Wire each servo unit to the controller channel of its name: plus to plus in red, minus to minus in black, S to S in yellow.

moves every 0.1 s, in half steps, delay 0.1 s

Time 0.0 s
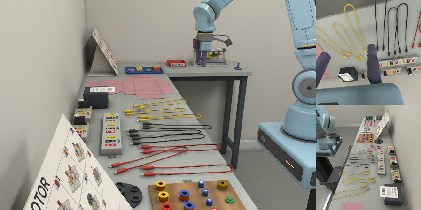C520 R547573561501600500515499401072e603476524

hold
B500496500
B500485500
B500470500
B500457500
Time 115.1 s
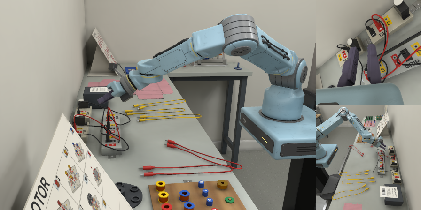C520 R456596515418557498525539588018e558532480

R572482481428572491500
R572488481428572491500
R570492481430570493500
R567496477430570493500
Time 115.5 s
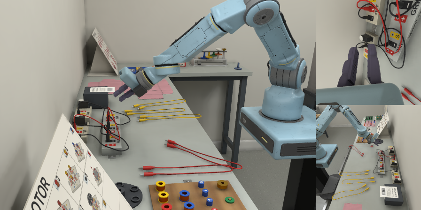C520 R472592511423564509563571532018e571511485

R567498477433570496500
R568500479434576504500
R568504479439580509500
R566510480445580513500
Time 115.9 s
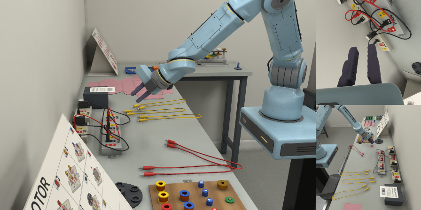C520 R487592506430569516559569458018e581501487

R568512479446580514500
R571516477444582515500
R574524479444584515500
R571532477448580514500
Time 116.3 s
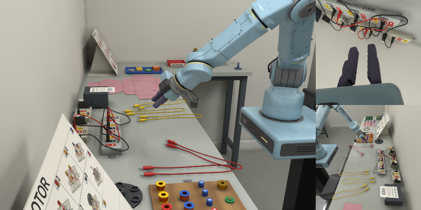C520 R503595502436572528510544411018e595505475

R575544474448580514500
R577562474447576512500
R568576479459560510500
R547584487481530505500
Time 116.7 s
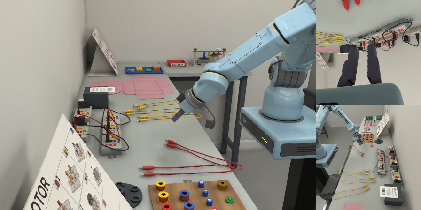C520 R519606496446578533453505412018e607513465

R525576492494508501500
R510552498
R504528499
R500510500
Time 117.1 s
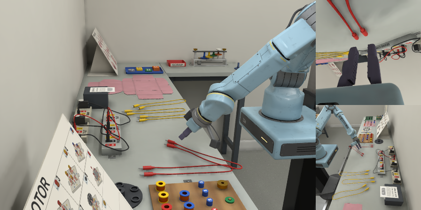C520 R524620495448579533446500416018e605520461

hold
hold
hold
hold
R480514515500498500500
